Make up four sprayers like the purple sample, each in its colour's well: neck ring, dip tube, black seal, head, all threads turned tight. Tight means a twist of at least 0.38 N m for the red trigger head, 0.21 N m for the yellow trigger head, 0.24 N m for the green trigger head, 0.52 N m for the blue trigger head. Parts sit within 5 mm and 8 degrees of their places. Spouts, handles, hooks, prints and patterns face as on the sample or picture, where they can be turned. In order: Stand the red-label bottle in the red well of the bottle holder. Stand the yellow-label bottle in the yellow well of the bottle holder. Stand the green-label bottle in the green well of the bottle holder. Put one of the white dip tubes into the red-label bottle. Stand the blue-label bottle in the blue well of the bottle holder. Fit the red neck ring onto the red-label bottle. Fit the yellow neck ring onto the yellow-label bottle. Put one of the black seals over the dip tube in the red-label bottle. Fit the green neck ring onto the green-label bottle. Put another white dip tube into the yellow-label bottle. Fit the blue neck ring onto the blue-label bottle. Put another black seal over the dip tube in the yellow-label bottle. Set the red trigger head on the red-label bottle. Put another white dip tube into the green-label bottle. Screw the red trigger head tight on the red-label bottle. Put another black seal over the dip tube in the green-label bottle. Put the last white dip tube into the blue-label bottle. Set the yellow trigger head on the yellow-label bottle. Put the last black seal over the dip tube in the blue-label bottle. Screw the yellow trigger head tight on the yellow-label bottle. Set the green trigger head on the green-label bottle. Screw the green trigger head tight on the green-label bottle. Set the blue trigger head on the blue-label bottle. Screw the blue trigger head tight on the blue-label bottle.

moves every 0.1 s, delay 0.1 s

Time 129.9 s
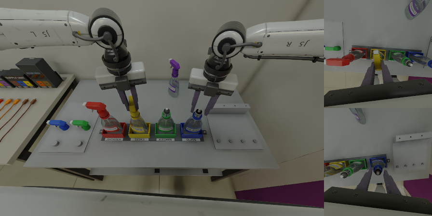C552 R539597321500600500597500474042e603516285 L473591321500600500599500512021e403518295 E503552

L500500499500553500500
L500500500499551500500
L500500500499546500500e501502501
L500500500500538500500
L500500499500522500500
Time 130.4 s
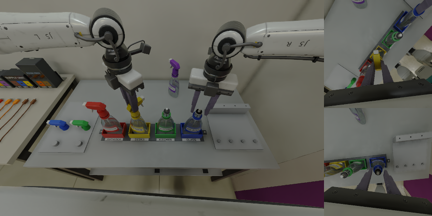C552 R539597321500600500597500474042e603516285 L473591321500600500566500425021e402520296 E503552

hold
hold
R500493500 L500500500499500500519
R502485500
R509477499
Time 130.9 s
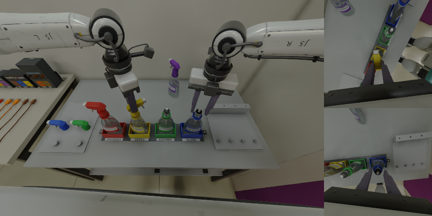C552 R539596321500600499597500474042e603515285 L473591321500600500551500414021e402521296 E503552

R519473498 L500500499500500500500
R533478496
R545486495500500500508 L500498500500499500540
R551491494e532502468 L501490500500492500540
R551491495e529503468 L501482500500485500527
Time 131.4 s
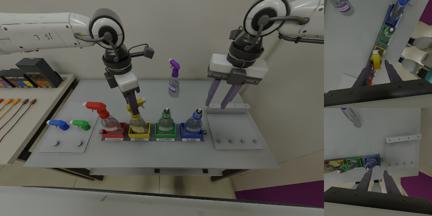C552 R553584319500600500597500474042e614513276 L473591321500600500551500414061e402521296 E503552

R550491494e527507468 L500482500500482500500
R550491495e523507469 L500487500500479500500
R551492495e520506469 L500493500500467500500
R551491495 L500497501500454500500
R550491495500500499500 L500500500500449500500
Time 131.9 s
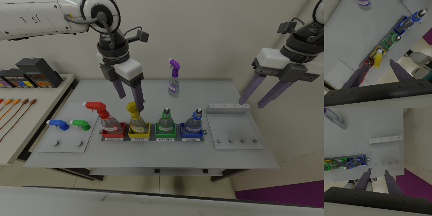C552 R581579316499600500597501474050e628516258 L473584321500600500582500443088e403516295 E503552

R548492495 L500501500500448500500e501492498
R541493496 L500500500500448500500
R532494497 L500500500500448500500
R519496498 L500500500500447500500e501492498
R509498499 L499500500500447499500
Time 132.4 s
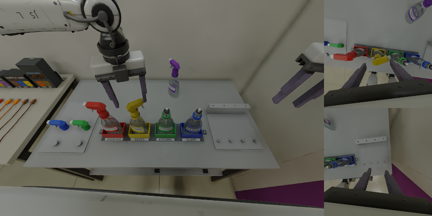C552 R605575314500600500597500474050e634521246 L473584321500600500593500537088e403513294 E503552

L500500500500448499500
L500501500500448500500e502492498
L500500501500448500500
L500499500500448500500
R500500500 L500500500500447500500e502490497
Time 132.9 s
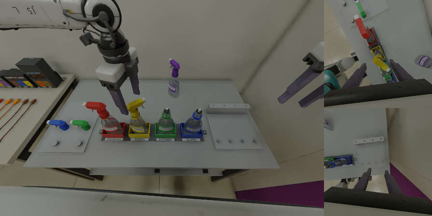C552 R607575313500600500597500474050e634521245 L473584321500600500518500598088e404508293 E503552

L500500500500447500500
L500500500500448500500
L500500500500448500500e501490496
L500500500500448500500
L500500499500448500500
